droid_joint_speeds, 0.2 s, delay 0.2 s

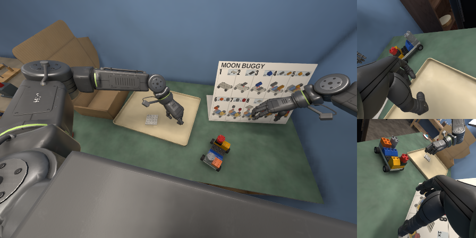R joints 95 66 -109 92 130 -67 -84, 469 -289 139, 0 0 -100, -11 99 0, 80, tips 13 -7 104, 18 85 106, 3 85 106, -11 86 102, -23 82 89. L joints 82 48 -103 109 113 -54 -66, 395 99 84, -1 0 -100, 40 92 0, 20, tips 13 -16 90, 14 -60 91, 5 -37 62, -8 -34 55, -18 -33 50. Torso joints 726. Camera 120 15 581, 50 12 -86, 23 -97 0

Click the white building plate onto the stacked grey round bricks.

[0.00, 0.00, 0.00, 0.00, 0.00, 0.00, 0.00, 0.01, 0.000, 0.000, 0.000, 0.000, 0.000, 0.000, 0.000, 0.000, 0.000, 0.000, 0.000, 0.000, 0.000, 0.000, 0.000, -0.16, 0.17, 0.05, -0.42, 0.10, -0.31, -0.77, 0.75, 0.000, 0.000, 0.000, 0.000, 0.000, 0.000, 0.000, 0.000, 0.000, 0.000, 0.000, 0.000, 0.000, 0.000, 0.000, 0.000]
